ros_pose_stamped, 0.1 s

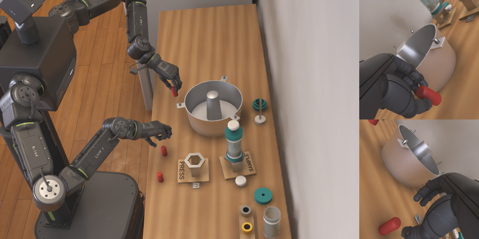R 465 -103 903, 28 8 -96, 73 64 26, 42, tips 13 12 105, 20 66 106, 5 67 105, -8 34 56, -18 33 50. L 467 146 913, 24 -1 -97, -90 38 -23, 13, tips 12 -25 104, 20 -52 105, 5 -49 105, -9 -36 47, -18 -35 42. Camera 871 -1217 2223, -20 66 -72, 98 18 -10
right_pose: {position: {x: 0.4654, y: -0.1030, z: 0.9032}, orientation: {x: 0.416, y: 0.897, z: 0.094, w: 0.111}}
right_gripper: {position: 0.0421}
right_thumb: {thumb_x: 0.0126, thumb_y: 0.0118, thumb_z: 0.1048}
right_index: {index_x: 0.0196, index_y: 0.0662, index_z: 0.1055}
right_middle: {middle_x: 0.0054, middle_y: 0.0668, middle_z: 0.1050}
right_ring: {ring_x: -0.0085, ring_y: 0.0335, ring_z: 0.0557}
right_little: {little_x: -0.0182, little_y: 0.0328, little_z: 0.0502}
left_pose: {position: {x: 0.4673, y: 0.1462, z: 0.9127}, orientation: {x: -0.553, y: 0.824, z: -0.071, w: 0.100}}
left_gripper: {position: 0.0127}
left_thumb: {thumb_x: 0.0122, thumb_y: -0.0250, thumb_z: 0.1043}
left_index: {index_x: 0.0199, index_y: -0.0520, index_z: 0.1051}
left_middle: {middle_x: 0.0046, middle_y: -0.0485, middle_z: 0.1053}
left_ring: {ring_x: -0.0087, ring_y: -0.0364, ring_z: 0.0472}
left_little: {little_x: -0.0184, little_y: -0.0349, little_z: 0.0424}

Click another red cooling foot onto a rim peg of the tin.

right_pose: {position: {x: 0.4664, y: -0.1030, z: 0.8936}, orientation: {x: 0.416, y: 0.897, z: 0.094, w: 0.111}}
right_gripper: {position: 0.0393}
right_thumb: {thumb_x: 0.0126, thumb_y: 0.0138, thumb_z: 0.1048}
right_index: {index_x: 0.0196, index_y: 0.0642, index_z: 0.1055}
right_middle: {middle_x: 0.0054, middle_y: 0.0649, middle_z: 0.1050}
right_ring: {ring_x: -0.0085, ring_y: 0.0335, ring_z: 0.0563}
right_little: {little_x: -0.0178, little_y: 0.0321, little_z: 0.0501}
left_pose: {position: {x: 0.4672, y: 0.1463, z: 0.9128}, orientation: {x: -0.553, y: 0.824, z: -0.071, w: 0.101}}
left_gripper: {position: 0.0005}
left_thumb: {thumb_x: 0.0132, thumb_y: -0.0350, thumb_z: 0.1014}
left_index: {index_x: 0.0189, index_y: -0.0464, index_z: 0.1033}
left_middle: {middle_x: 0.0046, middle_y: -0.0447, middle_z: 0.1037}
left_ring: {ring_x: -0.0088, ring_y: -0.0366, ring_z: 0.0472}
left_little: {little_x: -0.0181, little_y: -0.0349, little_z: 0.0424}
